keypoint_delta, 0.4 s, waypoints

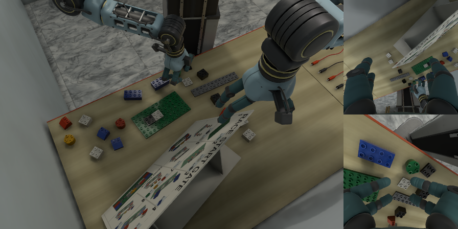R 31 749 570, 13 99 3, 51 -10 85, 32, tips 19 -24 109, 19 24 109, -19 24 109, -19 -24 109. L 170 461 264, 0 100 0, -100 0 -4, 112, tips 19 66 131, 19 -66 131, -19 -66 131, -19 66 131. Base. Camera 792, 0 88 48, 100 0 0

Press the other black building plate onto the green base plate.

R538512560541495503474501508t500500500i500500500m500499500r500500500 L500500500
